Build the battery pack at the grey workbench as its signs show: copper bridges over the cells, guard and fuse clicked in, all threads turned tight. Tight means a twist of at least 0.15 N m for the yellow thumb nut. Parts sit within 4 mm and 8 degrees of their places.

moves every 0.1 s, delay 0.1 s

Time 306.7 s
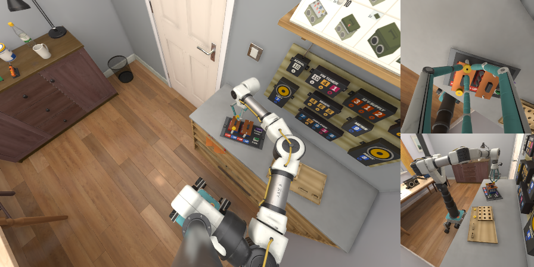C567 R561739382500600500592500462021t500484699i515509699m485508700e581652292

R499499499500421500500t500505500i496498500m505498500e499508502
R499499499500419500500t500503500i496498500m505498500
R499499500500419500500i496498500
R498499499500418500500t500504499i495497499m505497498e498507502
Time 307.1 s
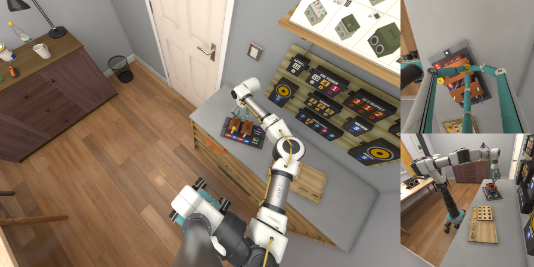C567 R561739382500600500589500545010t500489699i510506699m491506700e581655292

R499500499500419499500t500500501i499499500m500499500
R499499499500419499500t500499500e498503501
R498499499500419500500
R498499500500418500500
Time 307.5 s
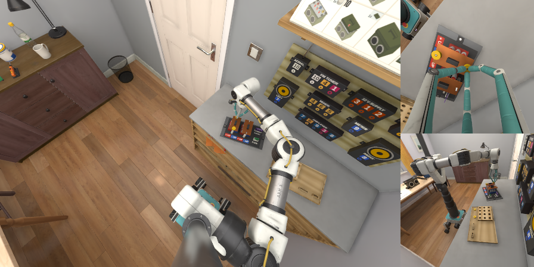C567 R561739382500600500522500598008t500490699i509505699m491505699e582656292

R499499500500418500500e498505501
R499499500500418500500
R499499499500418500500
R498499499500419500500e498504501
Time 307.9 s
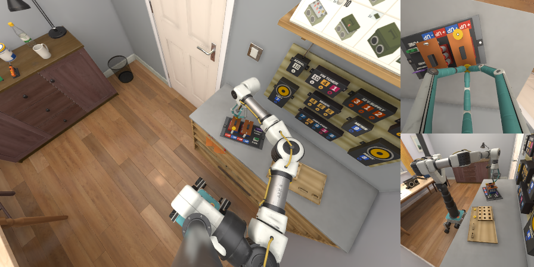C567 R561739382500600500438500579008t500489699i509505699m491505700e582657292

R499499499500419499500
R499498499500419499500
R499499499500418499500e498503501
R499499499500418500500
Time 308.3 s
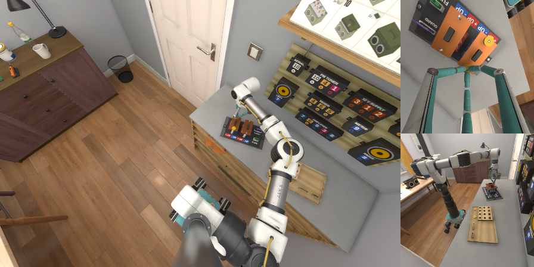C567 R561739382500600500401500514008t500489699i509505699m491505700e582658292

R499499500500418500500
R499499500500418500500e498502500
R498499500500419500500
R498499499500419500500
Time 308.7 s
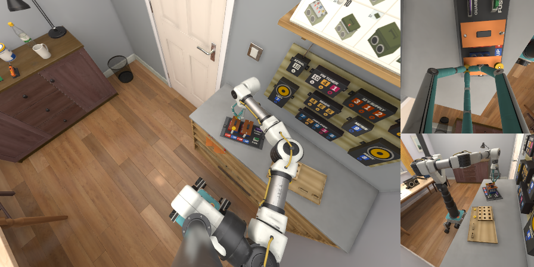C567 R561739382500600500427500432008t500489699i509505699m491505700e582659292

R498499499500419500500e498502501
R499500499500422500500
R499503499500443500500
R499506499500470500500
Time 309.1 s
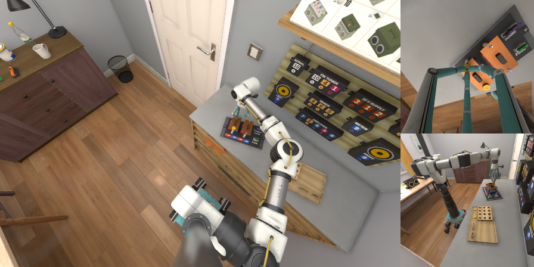C567 R561739382500600500510500401008t500489699i509505699m491505700e582659292

R499506499500510500500
R499504500500543500500e497502501
R499503500500566500500e498499500
R499503500500576500500t500500501i500501501
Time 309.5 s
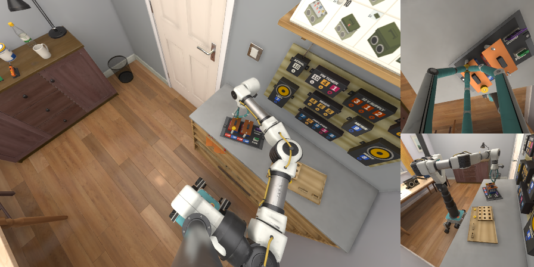C567 R561740382500600500494500400008t500490699i509505699m491505699e582660293

R499503500500580499500t500502499i497499499m503498499
R499503500500582499500t500506498i491496497m509495497e498502500
R499503500500583500500t500508497i488494496m512493496
R499502499500583500500i492496497m508495497e498500502
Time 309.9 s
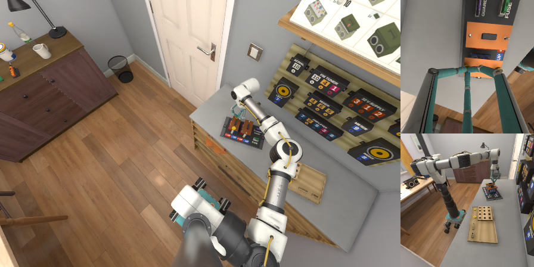C567 R561740382500600500415500447000t500494698i505502698m496503698e582660292

R499502499500583500500t500503499i495498498m504497498
R499502499500583500500t500501500i497499499m502498499e497496502
R498502499500583500500t500500501i498500500m500499500
R498502499500583500500t500499501i499501501m499500501
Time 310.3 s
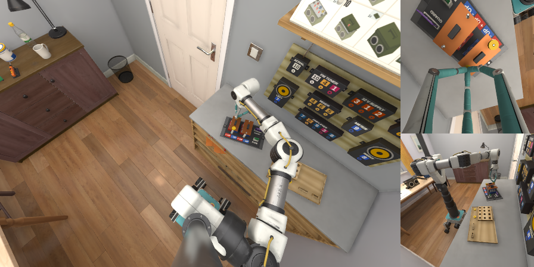C567 R561741382500600500405500532000t500494698i506502698m495503698e582659293

R498502499500583501500i500501501m499500501e498500502
R498503499500583501500t500498501m499500501
R498503500500583500500i501502501m498501501e496500502
R498503500500582500500t500498501
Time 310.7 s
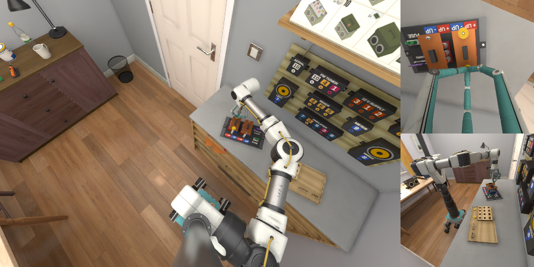C567 R561740382500600500464500593000t500493698i506502698m495503698e582658293

R498503500500583500500i501502501e496498502
R498503500500583500500t500498501
R498503500500583500500i501502501m498501501
R498503499500583500500e498497500
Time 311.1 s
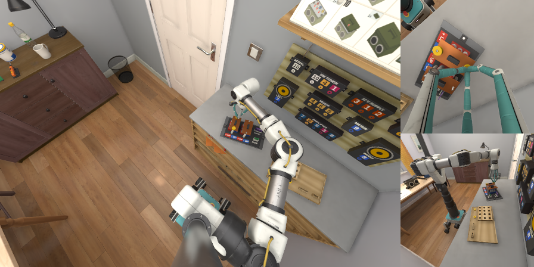C567 R561740383500600500549500587001t500493699i506502698m494503698e581657293

R499503499500583500500
R499503499500583500500m498501501
R499503500500583500500e497498501
R499503500500583500500t500498501
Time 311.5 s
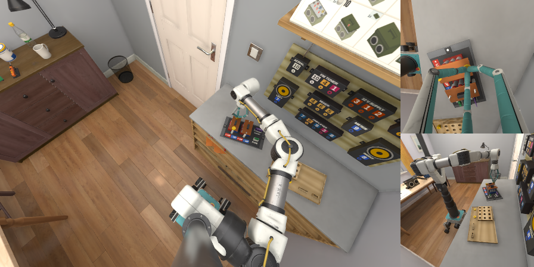C567 R561740382500600500596500528001t500493699i506502698m494504698e581656293

R499503500500583500500e497495501
R499503500500579500500
R499503500500558500500
R499503499500534499500i502502501
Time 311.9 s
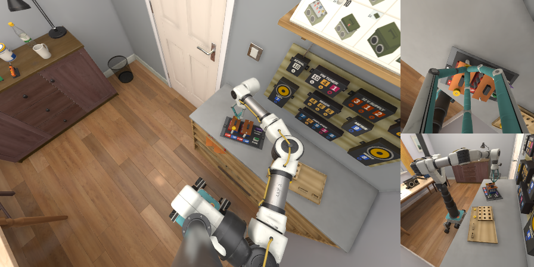C567 R561740383500600500580500440001t500492699i506503698m494504698e580654293

hold
hold
R499503499500503500500
hold
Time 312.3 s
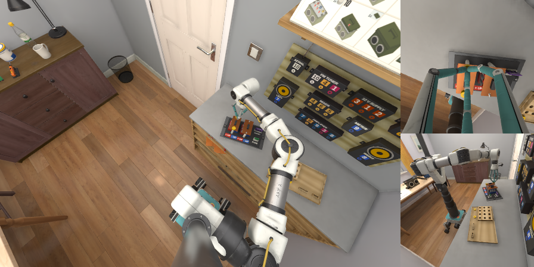C567 R561740382500600500572500431002t500492699i507503699m494504698e580653293

hold
R499499499
R499496500500497500500
R499495500500477500500
R499496500500453500500e498501501
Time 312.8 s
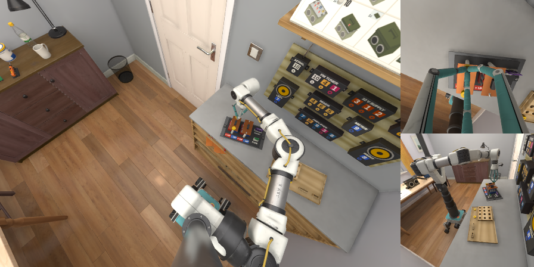C567 R561740382500600500572500431003t500492699i507504699m494504699e581653293

R499497499500434500500t500499500i501501500m498501500
R499498499500424499500
R499499499500421499500t500499500
R499499499500420500500e499507501
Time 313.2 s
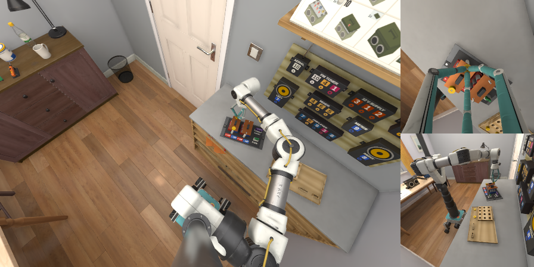C567 R561739382500600500600500493007t500490699i509505699m491505699e581655292

R499499499500419500500
R499499500500419500500
R498499499500419500500e497506503
R498499499500419499500
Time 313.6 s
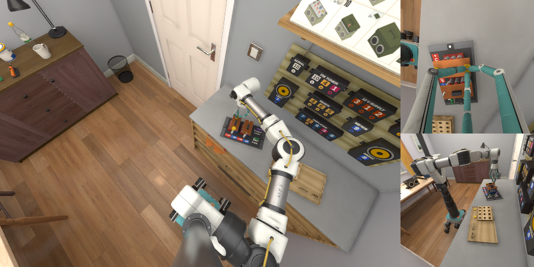C567 R561739382500600500577500564008t500490699i509505699m491505699e582656292

R498499499500419499500e498504501
R499499499500418500500
R499499500500419500500e497503502
R499499500500419500500
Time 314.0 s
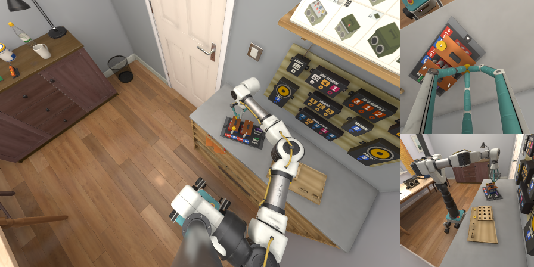C567 R561739382500600500489500599008t500490699i509505699m491505699e582657292

R499499500500419499500
R499499499500419499500e498504501
R499499499500419499500
R499499499500419500500e498501501
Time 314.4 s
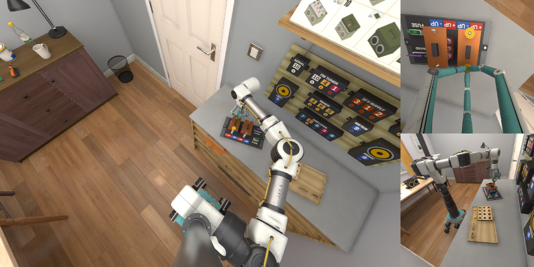C567 R561739382500600500423500564008t500490699i509505699m491505699e582658292

R498499499500418500500
R499499499500418500500
R499499500500419500500e497503501
R499500500500419499500
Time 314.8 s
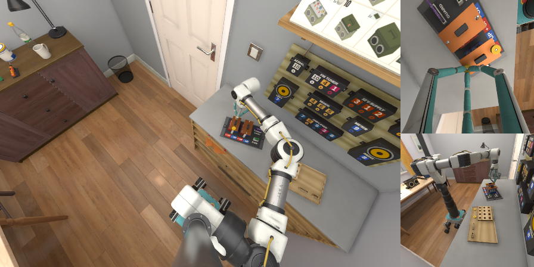C567 R561739382500600500402500482008t500490699i509505699m491505699e582659292

R498500500500419499500
R498499499500419499500e497501502
R498499499500419500500
R499499499500423500500
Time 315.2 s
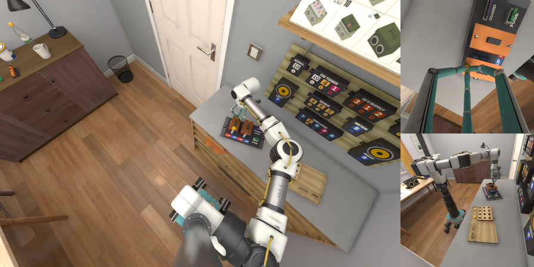C567 R561740382500600500461500408008t500490699i509505699m491505699e582659292

R499503499500443500500
R499506499500470500500
R499505499500510500500e498503501
R499504499500543500500e497501502
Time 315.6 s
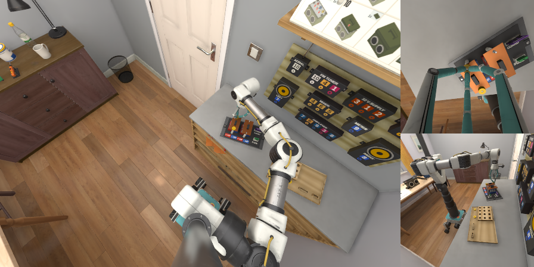C567 R561740382500600500516500401008t500490699i509505699m491505699e582661292

R499503500500566500500e496500503
R499503500500576500500
R499503500500580500500
R499503499500582500500m499499501e498501502
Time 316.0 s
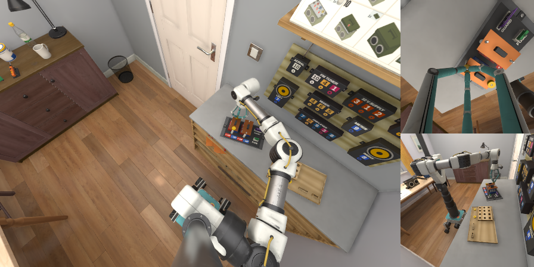C567 R561740383500600500453500412008t500490699i509505699m491506699e582660293

R499503499500583500500i500500501
R499503499500583500500t500499501
R499503499500583500500e498500501
R499504500500583500500i501500501
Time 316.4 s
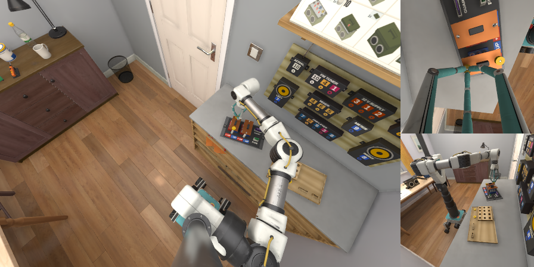C567 R561740383500600501402500479008t500490700i509505699m491505699e582660293

R499504500500583500500e496499502
R499504499500583500500e497499502
R499504499500583501500t500499500i501501501e498499502
R499504499500583501500e499500501
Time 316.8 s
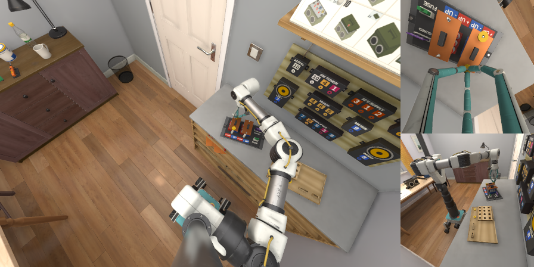C567 R561740383501600501422500562007t500490700i509505699m492505700e582659293

R499504499500583501500m498500501e499501501
R499504499500583500500e498500501
R499504499499583500500e497500500
R499504499499583500500t500498501e496501502
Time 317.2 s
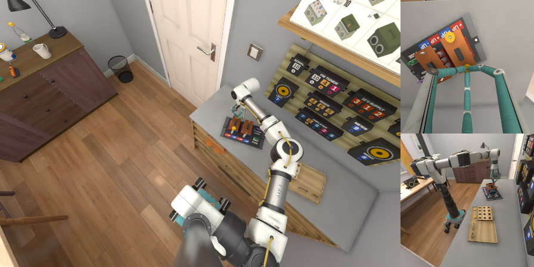C567 R561740383500600501487499599007t500490699i509505699m491505699e582658293

R499504499500583500500e498500501
R498504499500583500500e498500501
R498504499500583500500i501502501e497499502
R498504499500582500500m497500501e498499500
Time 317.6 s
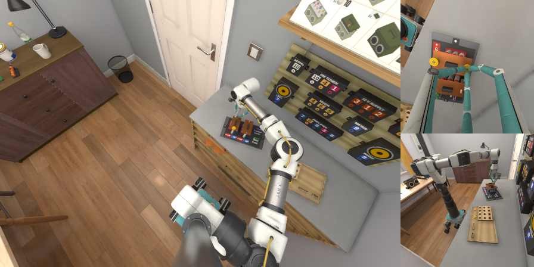C567 R561740383500600500569500573007t500489700i509504700m491505699e581657293

R498504499500582500500e497499502
R498504499500582500500e497499502
R498504499500583500500e498499500
R498504499500579500500i501503501e497500502
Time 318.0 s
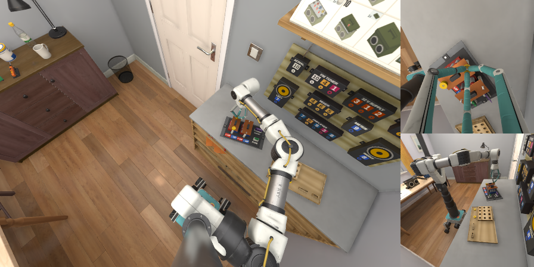C567 R561740383500600500599500483007t500490700i509505700m491505699e581655293

R498504500500559500500t500499500e497500501
hold
R499504500500516500500m497501501
Ri502503501
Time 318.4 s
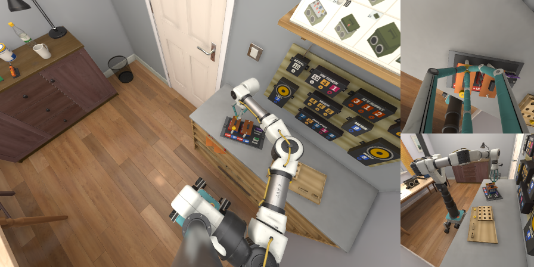C567 R561740383500600500574500432008t500489699i508505699m491505699e581655293

R499503499
Rt500501500
Rm498500501
Ri503503501
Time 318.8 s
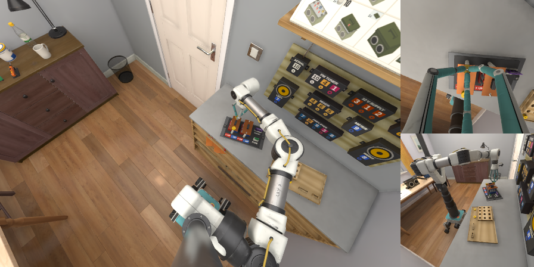C567 R561740383500600500570500429008t500489700i508505699m491506699e581654293

R498500499
R499497499500497500500
R499496499500476500500i503502501
R499496499500452500500
R498497499500434500500i499498500m501500500e499504501
R498498499500425500500i498498499
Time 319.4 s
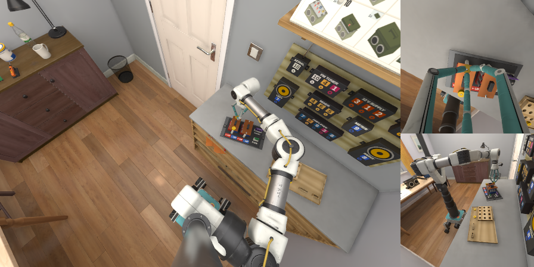C567 R561740382500600500588500452011t500490700i511508700m489506700e581655292

R499499499500421500500
R499499499500419500500e498505502
R499499499500418500500
R499499499500418499500
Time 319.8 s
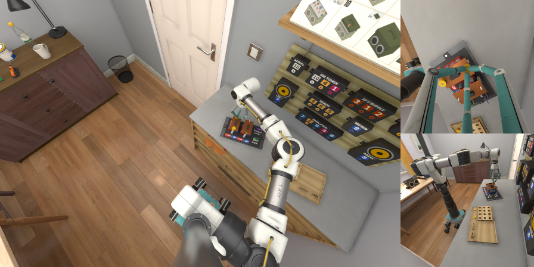C567 R561740382500600500594500534009t500490700i509506699m490505700e582656292

R498499499500418499500e498504501
R499499500500419500500
R499499500500419500500
R498499500500419500500e497504502
